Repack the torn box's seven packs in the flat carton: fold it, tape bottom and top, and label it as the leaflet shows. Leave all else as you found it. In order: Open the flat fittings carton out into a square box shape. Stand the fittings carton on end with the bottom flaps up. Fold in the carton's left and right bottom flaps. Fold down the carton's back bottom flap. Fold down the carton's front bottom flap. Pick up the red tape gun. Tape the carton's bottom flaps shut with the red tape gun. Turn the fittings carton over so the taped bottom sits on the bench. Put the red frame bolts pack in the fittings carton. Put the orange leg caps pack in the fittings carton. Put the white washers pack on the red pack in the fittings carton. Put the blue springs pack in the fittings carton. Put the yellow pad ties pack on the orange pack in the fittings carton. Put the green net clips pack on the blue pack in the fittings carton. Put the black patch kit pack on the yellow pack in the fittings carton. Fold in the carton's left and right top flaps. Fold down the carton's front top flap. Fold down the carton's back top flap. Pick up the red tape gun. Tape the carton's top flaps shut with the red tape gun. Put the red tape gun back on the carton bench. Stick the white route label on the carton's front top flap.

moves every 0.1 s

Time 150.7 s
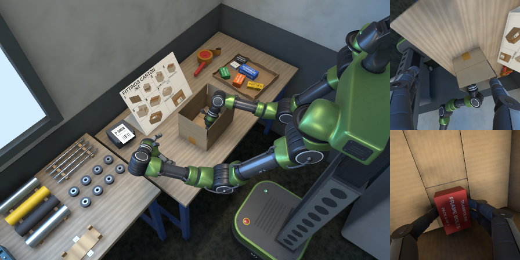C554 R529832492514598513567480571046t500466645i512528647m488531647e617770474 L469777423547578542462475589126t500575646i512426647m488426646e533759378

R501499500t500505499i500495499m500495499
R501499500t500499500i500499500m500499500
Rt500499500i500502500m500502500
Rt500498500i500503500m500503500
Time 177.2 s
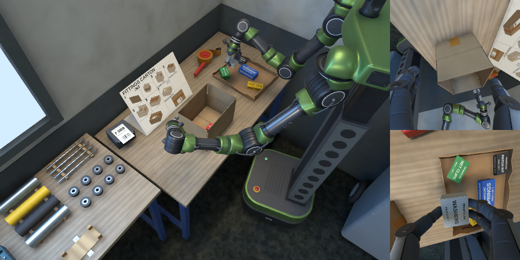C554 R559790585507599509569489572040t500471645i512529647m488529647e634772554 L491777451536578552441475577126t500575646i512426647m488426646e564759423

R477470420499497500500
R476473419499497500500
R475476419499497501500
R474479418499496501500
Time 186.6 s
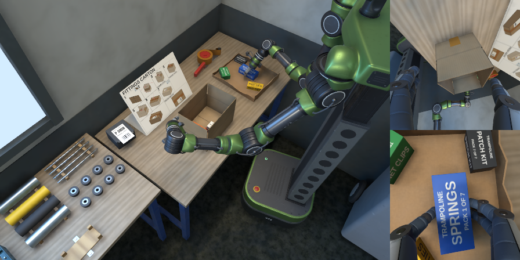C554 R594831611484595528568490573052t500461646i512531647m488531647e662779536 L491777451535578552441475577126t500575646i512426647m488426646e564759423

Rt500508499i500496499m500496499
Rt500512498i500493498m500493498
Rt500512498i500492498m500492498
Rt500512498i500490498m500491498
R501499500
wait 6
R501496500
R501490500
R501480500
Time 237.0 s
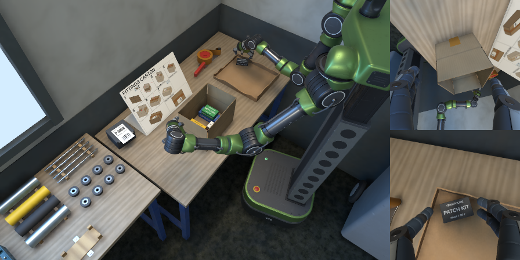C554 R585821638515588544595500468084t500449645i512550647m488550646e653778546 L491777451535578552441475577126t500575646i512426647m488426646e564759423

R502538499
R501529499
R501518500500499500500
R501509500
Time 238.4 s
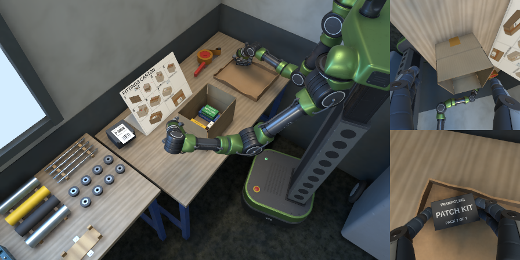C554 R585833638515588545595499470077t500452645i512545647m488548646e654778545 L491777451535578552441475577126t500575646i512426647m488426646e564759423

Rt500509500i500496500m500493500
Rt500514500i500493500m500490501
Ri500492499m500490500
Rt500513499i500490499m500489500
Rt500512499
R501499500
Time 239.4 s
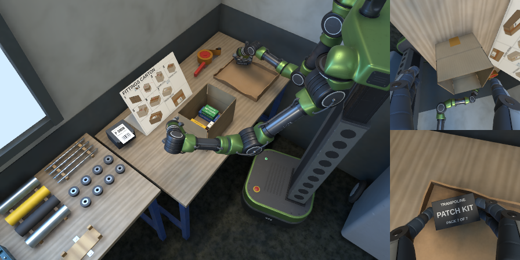C554 R585830638515588545595499470075t500454645i512544646m488547647e654778545 L491777451536578552441475577126t500575646i512426647m488426646e564759423

R501455500
R501452500
R501462500
hold
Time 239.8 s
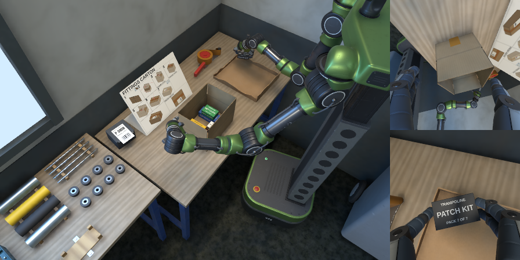C554 R585816638514588545595500470075t500454645i512544646m488547647e653778546 L491777451536578552441475577126t500575646i512426647m488426646e564759423

hold
hold
hold
hold
R489487479500495500500
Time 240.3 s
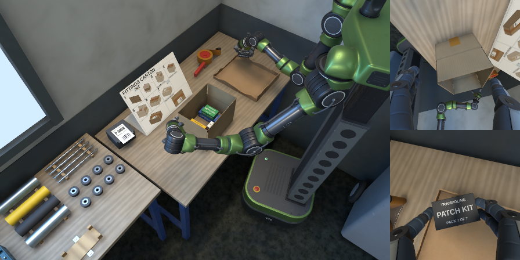C554 R585814638515588545595499470075t500454645i512544646m488547647e653777546 L491777451536578552441475577126t500575646i512426647m488426646e564759423

R478475457500491500500
R468464438500487501500
R466461431500486501500
R465461430500485500500
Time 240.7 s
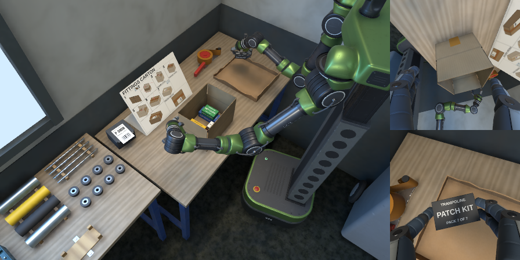C554 R577805623509588546598500481075t500454645i512544646m488547647e655778542 L491777451536578552441475577126t500575646i512426647m488426646e564759423

R464462429500485500500
R463463429499485500500
R463464428499485500500
R463465428499484500500
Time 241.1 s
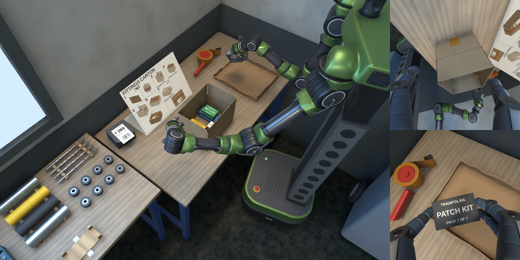C554 R567795604503588547600500495075t500454645i512544646m488547647e654778539 L491777451536578552441475577126t500575646i512426647m488426646e564759423

R463467427499484500500
R463469426499484500500
R462472425499484501500
R462474425499484501500
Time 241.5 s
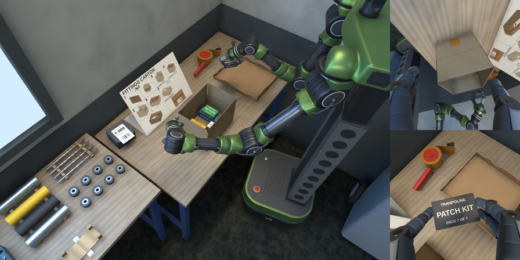C554 R553784578494588547599500514075t500454645i512544646m488547647e648777538 L491777450536578552441475577126t500575646i512426647m488426646e564759423

R461477425499484501500
R461479424499483500500
R461482424499483500500
R461485423499483500500
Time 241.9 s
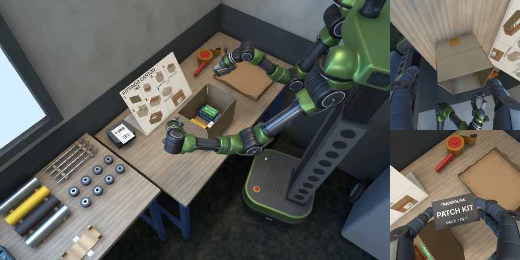C554 R540777554485588545595500532075t500454645i512544646m488547647e638775535 L491777450536578552441475577126t500575646i512426647m488426646e564759423

R461488423499483500500
R460490423499483500500
R460493423499483501500
R460496423499483501500
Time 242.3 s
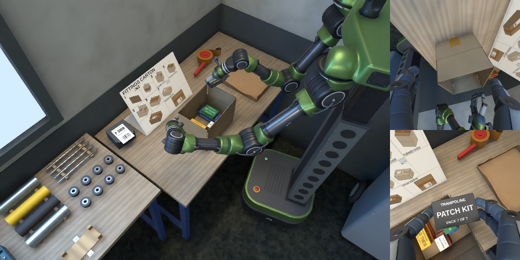C554 R529775532479588542589499546075t500454645i512544646m488547647e627771528 L491777450536578552441475577126t500575646i512426647m488426646e564759423

R461500423499483501500
R462508424499483501500
R463519427499484500500
R468537438499486500500
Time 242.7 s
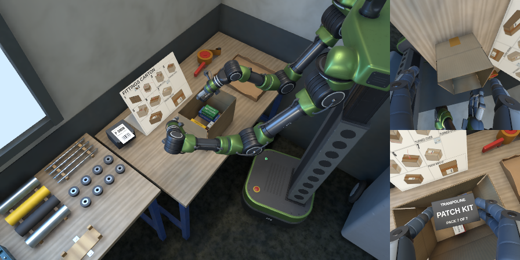C554 R515776505471589536578500563075t500454645i512544646m488547647e618766520 L491777450536578552441475577126t500575646i512426647m488426646e564759423

R475553451499489500500
R484562468499492501500
R492564481
R497558492
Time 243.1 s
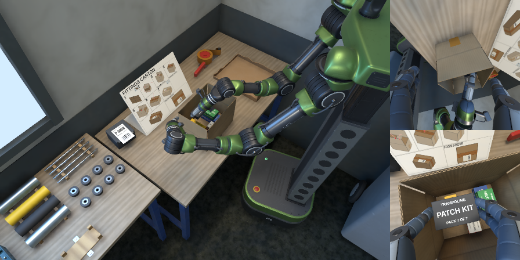C554 R507793491467589533571500571075t500454645i512544646m488547647e617764516 L491777450536578552441475577126t500575646i512426647m488426646e565759423

R500552497
R501542499
R501536500
R501529500
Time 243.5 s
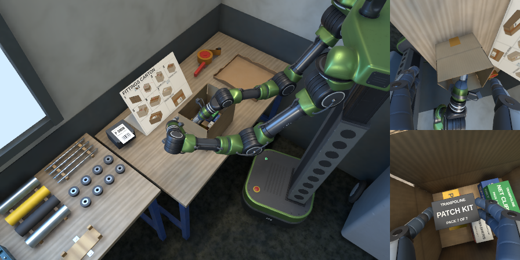C554 R507808490467589532570500571075t500454645i512544646m488547647e618765517 L491777450536578552441475577126t500575646i512426647m488426646e565759423

R501524501
R501516501
hold
hold
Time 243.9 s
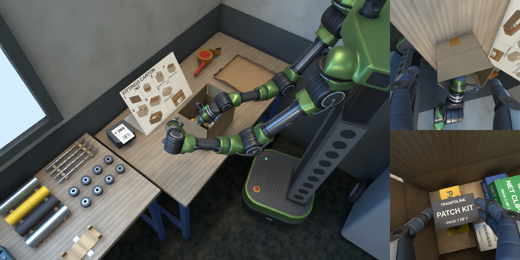C554 R507815490467589532570501571075t500454645i512544646m488547647e619765517 L491777450536578552441475577126t500575646i512426647m488426646e565759423

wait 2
Rt500509500i500493500m500492500
Rt500503500i500498500m500497500
Rt500499500i500501500m500501500
Rt500498500i500502500m500502500
Rt500497500i500503500m500503500
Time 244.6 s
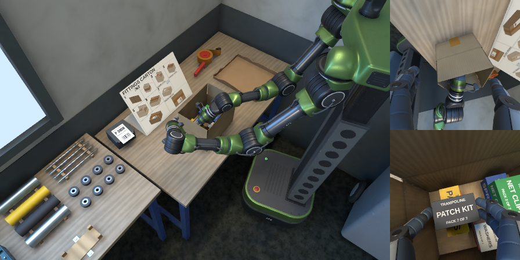C554 R507815491467589532570501571079t500451645i512546646m488549647e619765517 L491777450536578552441475577126t500575646i512426647m488426646e565759423

Rt500496500i500504500m500504500
Rt500496500i500505500m500504500
Rm500501500
R502497500t500499500
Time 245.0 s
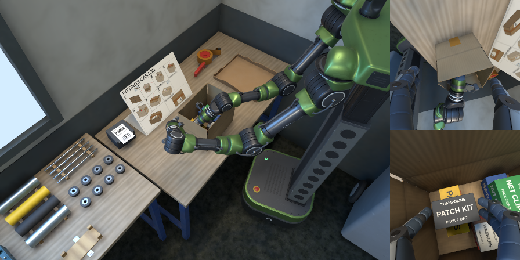C554 R507815490467589532570501571087t500447645i512551647m488552647e619765517 L491777450536578552441475577126t500575646i512426647m488426646e565759423

R502488500
R502476500
R501460500
R501449501
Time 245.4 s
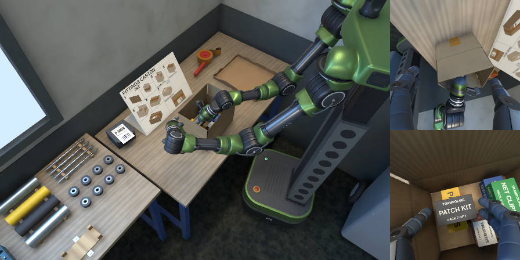C554 R507809490467589532570501571087t500447645i512551646m488552647e619765517 L491777450536578552441475577126t500575646i512426647m488426646e565759423

R501441501
R501437501
R501435500
R501438500
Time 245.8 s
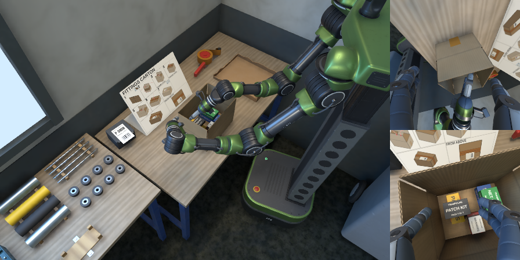C554 R507791490466589532570501571087t500447645i512551646m488552647e616764516 L491777450536578552441475577126t500575646i512426647m488426646e565759423

R502455500
R502474501
hold
hold
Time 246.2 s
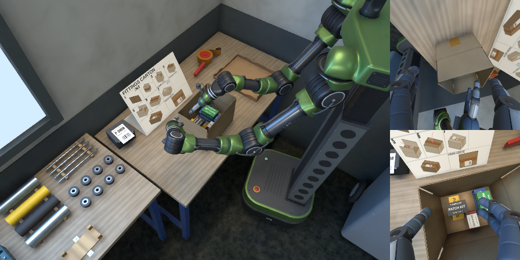C554 R507780490467589532570501571087t500447645i512551646m488552647e613762515 L491777450536578552441475577126t500575646i512426647m488426646e565759423

R501498501
hold
hold
R506498524498498496500t500505500i500495500m500496500 L503500506500502502500
R512497547497496492500m500495500 L504501512499504504500
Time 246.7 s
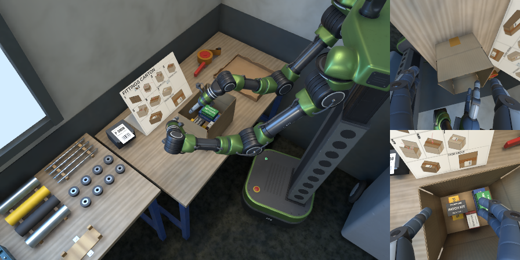C554 R507779491467589532570500571085t500448645i512551646m488551647e613762515 L491777451535578552442475577126t500575646i512426647m488426646e565759423

R516497569495494489500t500505500i500495500m500495500 L506502518499506506500
R518497577494492489500t500505500i500495500m500495500 L506502521499507507500
R519498579492492491500t500505500i500495500m500495500 L507502521499507508500
R519499579491491493500t500505500i500495500m500495500 L507502520499507508500
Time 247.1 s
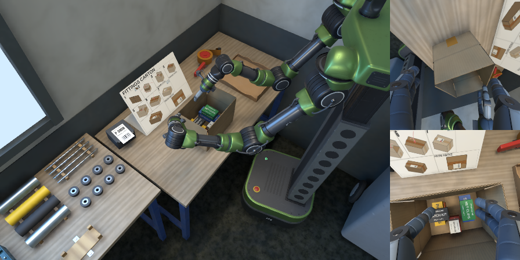C554 R511779510474593525565497576074t500454645i512545646m488546646e614764526 L492778455534580549448473581126t500575646i512426647m488426646e566761426

R519501578489491495500t500505500i500495500m500495500 L507502519499507508500
R518502579488491497500t500505500i500495500m500495500 L506502519499507507500
R519504579486491500500t500505500i500495500m500495500 L506502520499507507500
R518507580485491503500t500505500i500495500m500495500 L506503520499507507500
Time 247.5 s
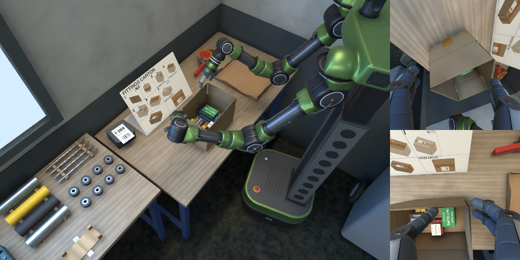C554 R517780537478597510557505582061t500461645i512538646m488539646e616766539 L494779462530584545458469585126t500575646i512426647m488426646e567762428

R518510579485491507500t500505500i500495500m500495500 L506503520499507507500
R518513579485492511500t500505500i500495500m500495500 L506503519499507507500
R518515578484493515500t500505500i500495500m500495500 L506502519500507507500
R518518577484495519500t500505500i500495500m500495500 L507502519500507507500
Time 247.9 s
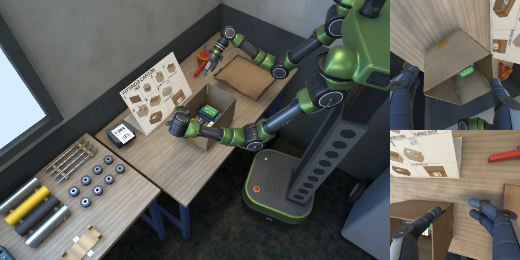C554 R521783559470595493548521585051t500466645i512533647m488534647e622768552 L495780467528586542466468588126t500575646i512426647m488426646e569763431

R517520577485496524500t500505500i500495500m500495500 L507502519499507507500
R517521573487498526500t500505500i500495500m500495500 L506503519499506507500
R513515553491499520500t500505500i500495500m500495500 L505502514
R508508530495500512500t500505500i500495500m500495500 L503501508500503503500
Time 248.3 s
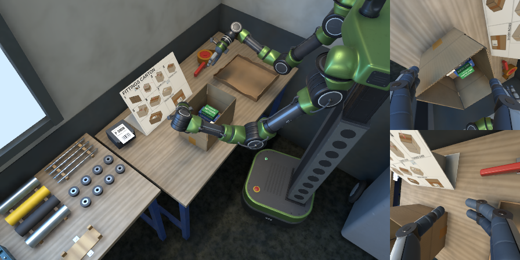C554 R526790584447581476535547581037t500473645i512527647m488528647e630769561 L497781474524589540475466591126t500575646i512426647m488426646e571764434

R503502511t500505500i500495500m500495500
Rt500505500i500495500m500495500
Rt500505500i500495500m500495500
Rt500505500i500495500m500495500
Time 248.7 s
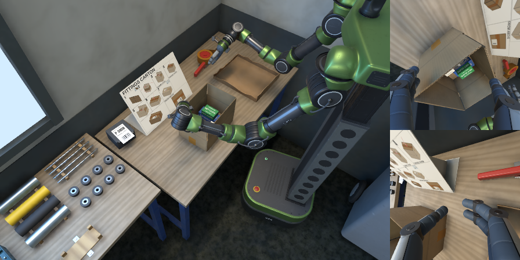C554 R527790587444578474533550580025t500479645i512521647m488522647e631769562 L497781475523589539477466591126t500575646i512426647m488426646e571764434

Rt500505500i500495500m500495500
Rt500505500i500495500m500495500
R501496500t500505500i500495500m500495500e499496500 L501495500e499496500
R501489499t500505500i500495500m500495500e499489500 L501489500e499489500
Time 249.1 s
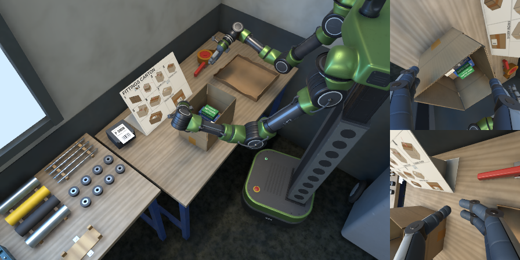C554 R527790587444579474533550580013t500485645i512515647m488516647e631769562 L497781475523589539477466591126t500575646i512426647m488426646e571764434

R501480499t500505500i500495500m500495500e499481500 L501480500e500481500
R501475499t500505500i500495500m500495500e499475500 L502476499e500476500
R502477500t500505500i500495500m500495500e499476501 L502477499e500477500
R502485500t500505500i500495500m500495500e499483501 L502485499e500484500
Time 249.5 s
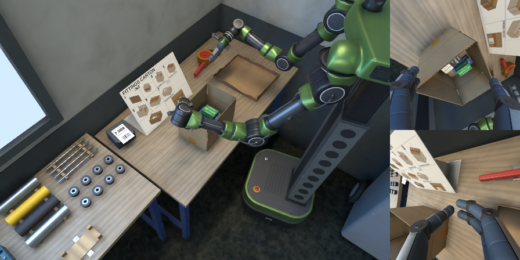C554 R527784587444579474533550580003t500490645i512510647m488511647e631762562 L497776475523589539477466591126t500575646i512426647m488426646e571758434

Ri500495500m500495500 L501492500
Rt500502499i500498499m500498499
Rt500510495i500492496m500492496
Rt500519489i500485492m500485492
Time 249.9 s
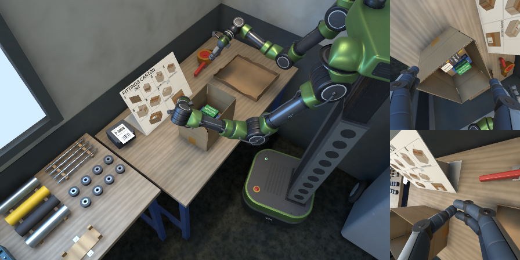C554 R527782587444579474533550580000t500496644i512505646m488505646e631760562 L497773475523589539477466591126t500575646i512426647m488426646e571756434

Rt500522486i500482491m500482491
Rt500514492i500488495m500488495
Rt500507497i500494498m500494498 B499503499
Rt500501500i500499500m500499500 B497510495
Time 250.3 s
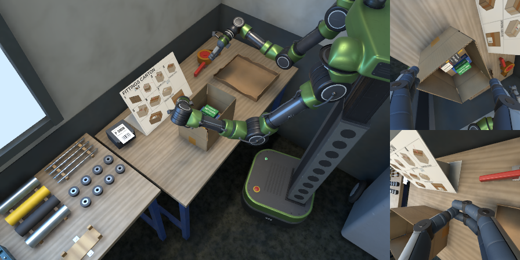C554 R527782587444579474533550580000t500499643i512503645m488503645e631760561 L497773475523589539477466591126t500575646i512426647m488426646e571756434

Rt500498501i500501500m500502500 B493521490
Ri500501500m500502500 B489534483
R500497495t500499500m500501500 B485545478
B483554474
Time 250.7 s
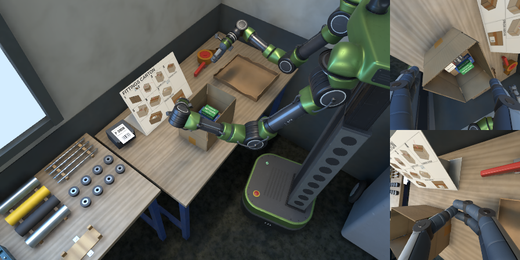C554 R531782581443578477537550578000t500497644i512505646m488506646e633761550 L496773470525589538481466592126t500575646i512426647m488426646e568756425

B481560471
R500499499 B480564468
B480565467
Rm500499500 B480565468
